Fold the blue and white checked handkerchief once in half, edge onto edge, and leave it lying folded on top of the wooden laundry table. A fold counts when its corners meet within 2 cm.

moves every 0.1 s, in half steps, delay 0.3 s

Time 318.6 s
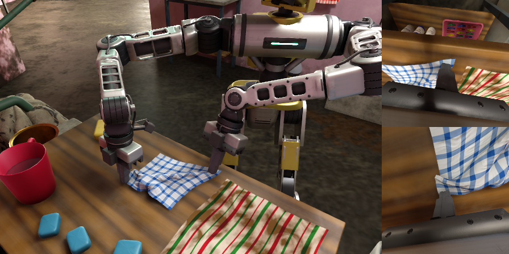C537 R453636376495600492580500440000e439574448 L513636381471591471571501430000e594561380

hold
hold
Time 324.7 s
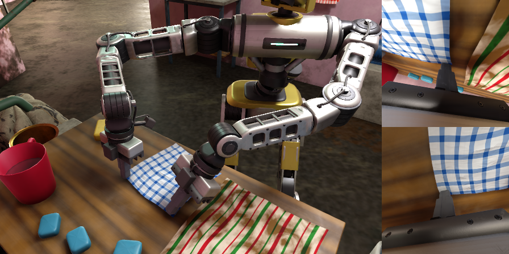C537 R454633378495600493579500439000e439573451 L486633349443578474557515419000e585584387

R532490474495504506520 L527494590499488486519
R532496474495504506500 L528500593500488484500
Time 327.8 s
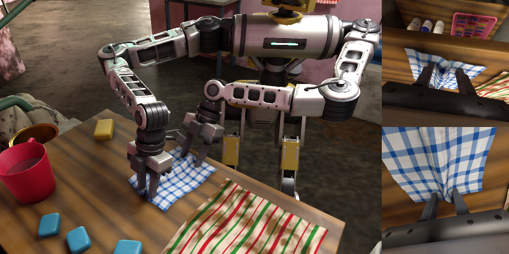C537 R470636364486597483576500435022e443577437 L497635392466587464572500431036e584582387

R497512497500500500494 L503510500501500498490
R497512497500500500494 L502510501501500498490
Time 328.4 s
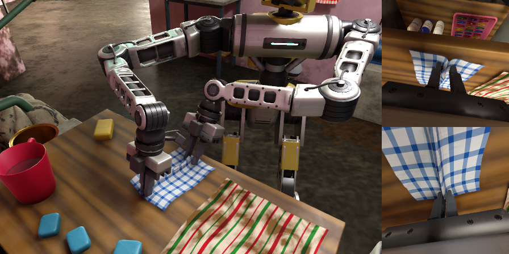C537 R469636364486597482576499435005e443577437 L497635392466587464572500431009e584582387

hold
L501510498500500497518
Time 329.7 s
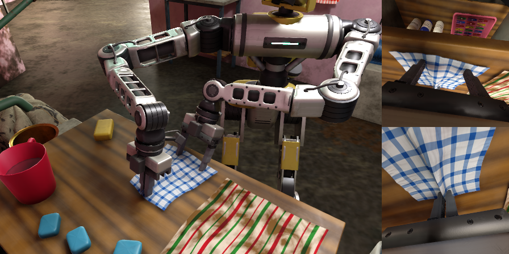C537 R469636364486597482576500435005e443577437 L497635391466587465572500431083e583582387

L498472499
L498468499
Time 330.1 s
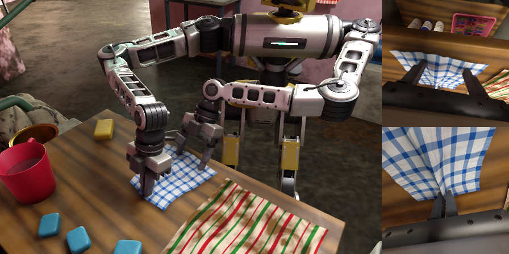C537 R469636364486597482576499435005e443577437 L497633391467588465572500431080e583580387

hold
hold
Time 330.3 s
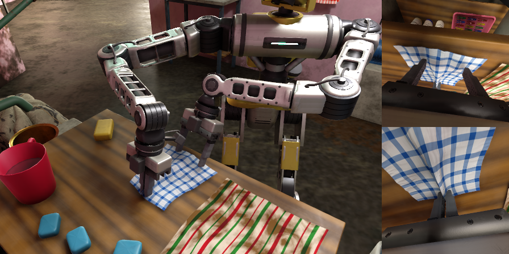C537 R469636364486597482576499435005e443577437 L497630391467588465572500431080e583579387

hold
hold
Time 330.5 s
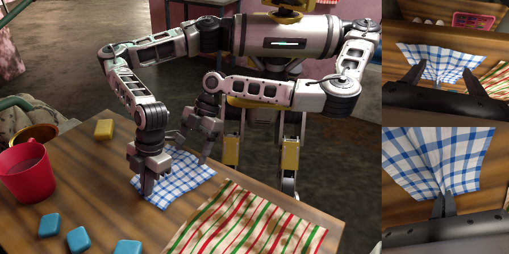C537 R469636364486597482576499435002e443577437 L497629391467588465572500431080e583579387

hold
hold
L498504499
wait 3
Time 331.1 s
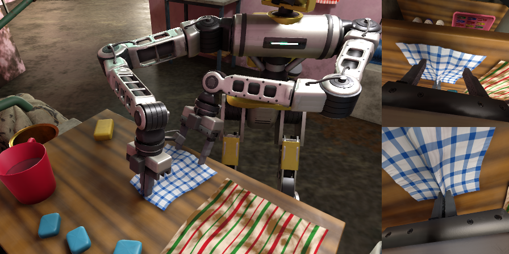C537 R469636364486597482576499435002e443577437 L497629391467588465572500431080e583579387

L487506500499496502500e490512510
L477512502497494503500e483534520
L483508502497496503500e490532515
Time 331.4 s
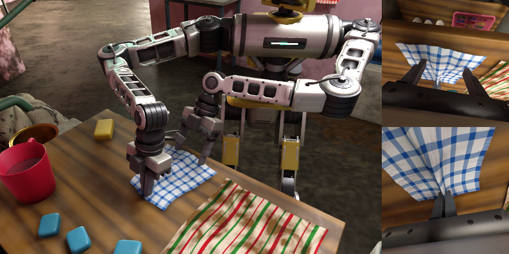C537 R469636364486597482576499435002e443577437 L497630391467588465572500431080e583579387

hold
hold
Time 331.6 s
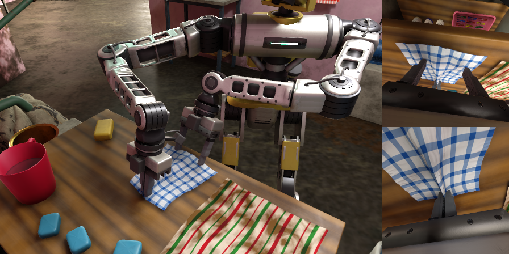C537 R469636364486597482576499435002e443577437 L496630391467587464573500432080e582580388

hold
L500510500
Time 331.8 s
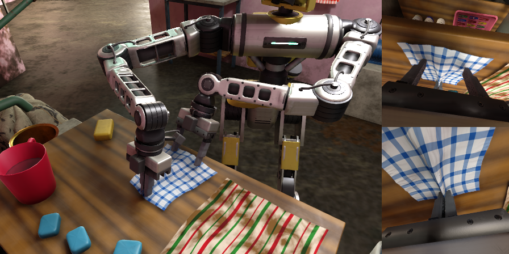C537 R469636364486597482576499435002e443577437 L494631391466586463574500433080e581584390

L499518502e499520507
L500522500
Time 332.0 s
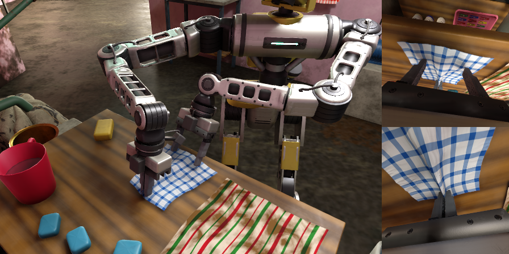C537 R469636364486597482576499435002e443577437 L494631391466586463574500433080e581584389

L498522499
L498518499
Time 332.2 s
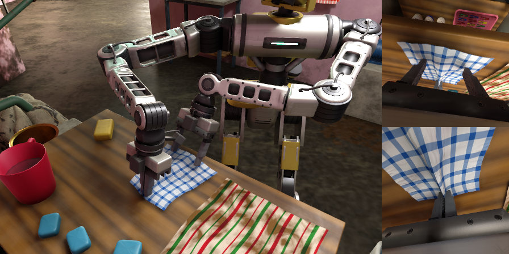C537 R469636364486597482576499435002e443577437 L494632391466586463574500433080e581586390

L498514499501500498480
L500512500
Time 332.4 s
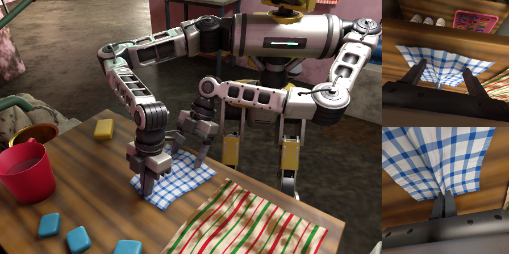C537 R469636364486597482576499435002e443576437 L494634392466586463574500433080e581587390

L502512501501500498490
L503512503501500498490
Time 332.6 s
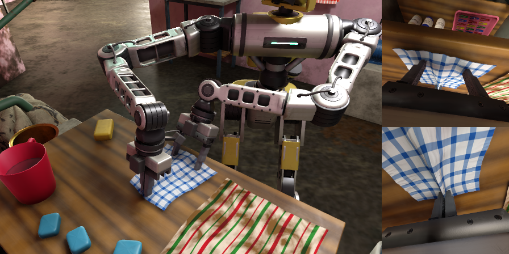C537 R469636364486597482576499435002e443576437 L494635391466586462574500433080e581587391

L503512503501500498490
L503512503501500498490
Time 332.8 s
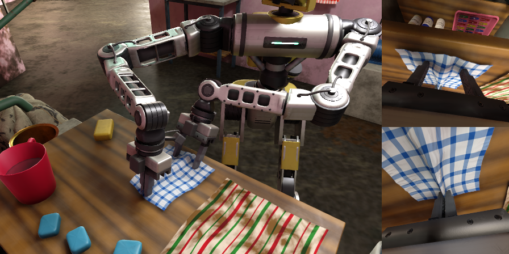C537 R469636364486597482576499435002e443576437 L494635392466586463574500433061e581587391

L503512503501500498490
L505512504503498497490
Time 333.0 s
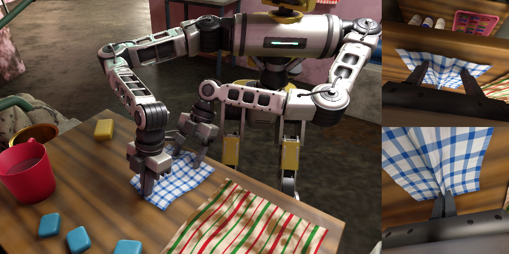C537 R469636364486597482576499435002e443576437 L494635392466586463574500433063e581587391

L505512504503498497490
L503512503503500497490
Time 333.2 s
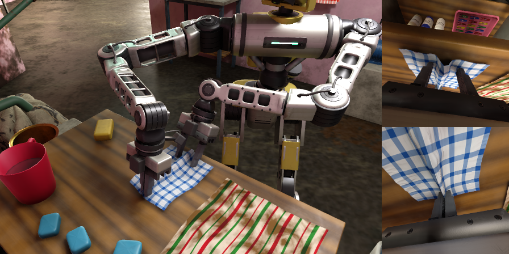C537 R469636364486597482576499435002e443576437 L494635392466586462574500433051e581588390

L503512503503502497490
L503512500503500497490
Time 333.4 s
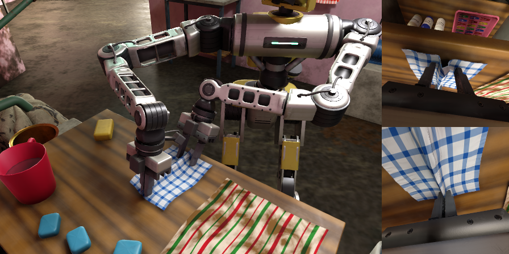C537 R469636364486597482576499435002e443576437 L494635392466586462574500433041e581588390

L503512500501500498490
L502512501501500498490
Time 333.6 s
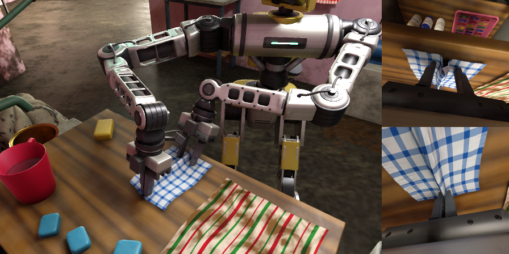C537 R469636364486597482576499435002e443576437 L494635392466586462574500433032e581588390

L502512501503500497490
L502512501503500497490
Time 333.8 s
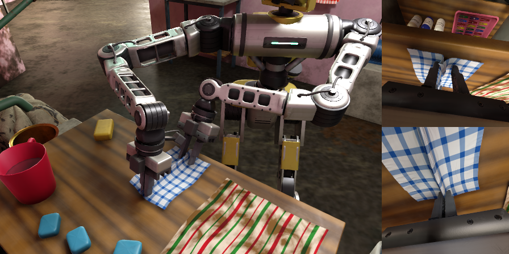C537 R469636364486597482576499435002e443576437 L494635392466586462574500433023e581588390

L503512500503500497493
L503512500503500497493
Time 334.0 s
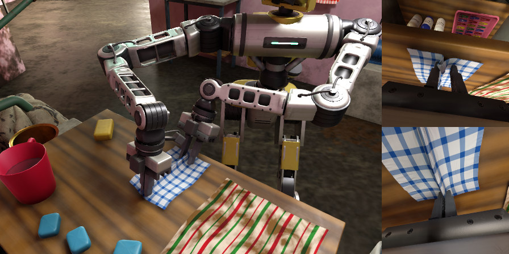C537 R469636364486597482576499435002e443576437 L494635392466586462574500433023e582588390

hold
hold
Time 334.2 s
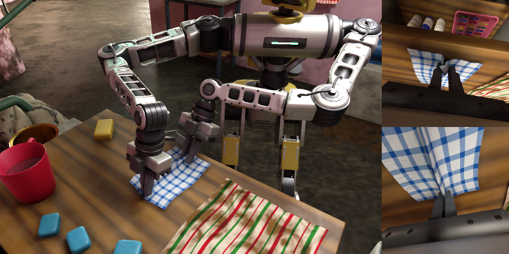C537 R469636364486597482576499435002e443576437 L494635393466586462574500433005e581588390

R497480503 L503484505501500498500
R498450509 L507454511
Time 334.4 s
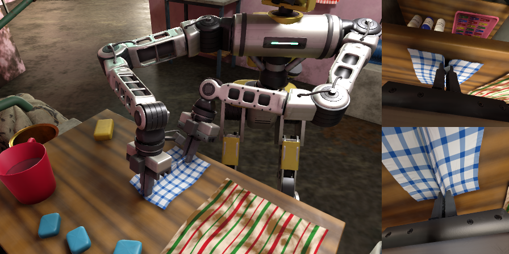C537 R469636364486597482576499435002e443576437 L494635393466586462574500433005e581588390

R498428509500500503500 L504432514502500501495e497478495
R497428510502500504500 L501432514e497472495
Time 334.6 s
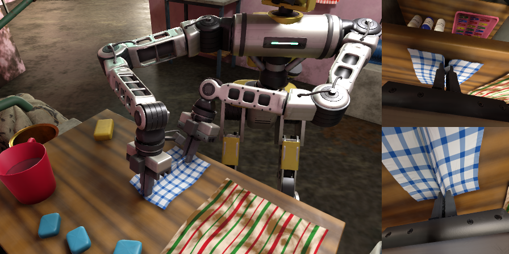C537 R469635364486597483576499435002e443576437 L495634393466587463574500433004e581587390

R492438506505500504500 L497440510503500503500e493436489
R492448504 L495448509503500503500e495410488
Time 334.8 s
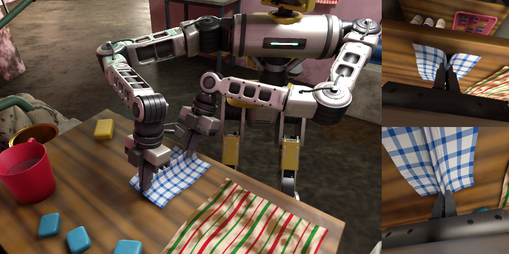C537 R469629365486597483576500435002e442575438 L495629394466586463574500433003e581585390

R494468501500502503500 L498470506e498434493
R496488499500502503500 L500492503503500500500e498476499
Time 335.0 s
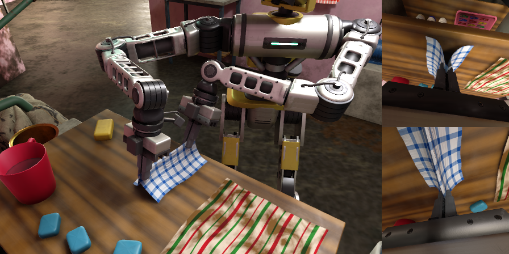C537 R469622366484597484576501435002e442573438 L495622395465586464574502433003e581583389

Le501494498
hold
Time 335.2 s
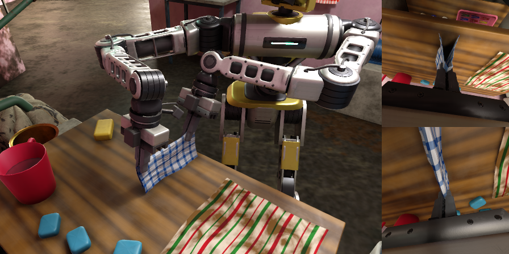C537 R468616367484597485576503435002e442571438 L494616396464586464574503433003e580570387

hold
hold
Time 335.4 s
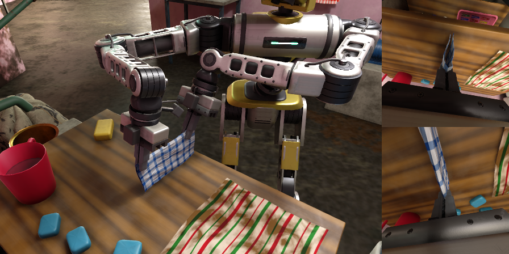C537 R468616367483597485576503435002e442570437 L494616396464586464574503433003e580570387

R509516486504500508500 L511516493508500506500
R519534477510500516500 L523532485514500514500
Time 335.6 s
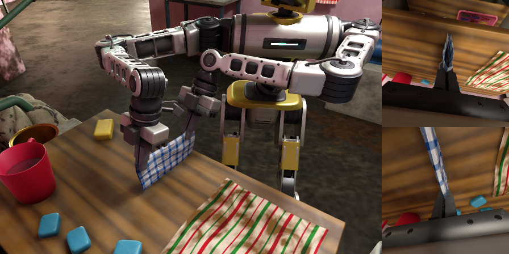C537 R468616367483598485576503435002e442571437 L494616396464586465574503433003e580569387

R524542471515500520500 L529542480519502518500
R523540472518500522500 L529542480520502519500
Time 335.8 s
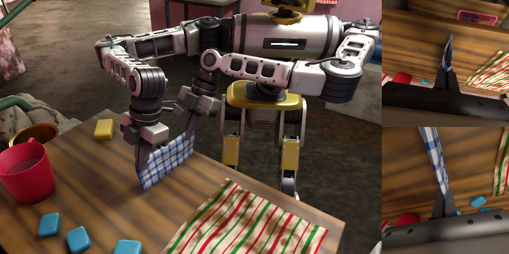C537 R468616367483597486576504435002e442571437 L494616396464586465574504433003e580569387

R523538472519500524500 L529540480519500521500
R526536472519500524500 L531538479521500522500
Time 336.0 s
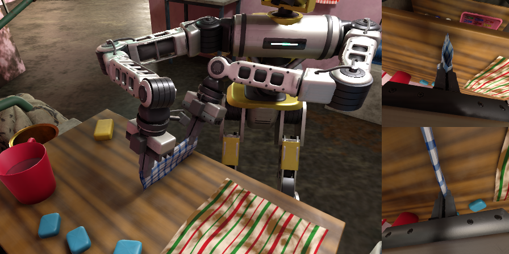C537 R471621364477597491575512435002e445572432 L497620393458586470574513434003e585572384

R527534470518500525500e560500427 L533538478523500522500
R529532467517500524500e566490430 L535536477522500521500e581556496
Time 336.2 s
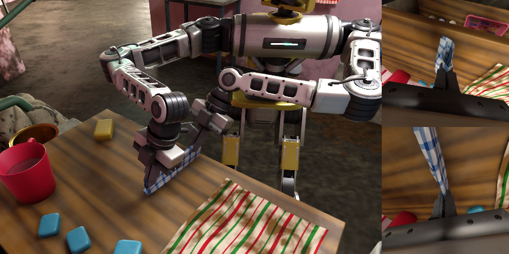C537 R474625361469595498574523437002e449574424 L500624391452584476572523435003e593577381

R528526469515500520500e564488438 L533530478518502520500e571546502
R523522475512500517500e558492452 L528526482514502514500
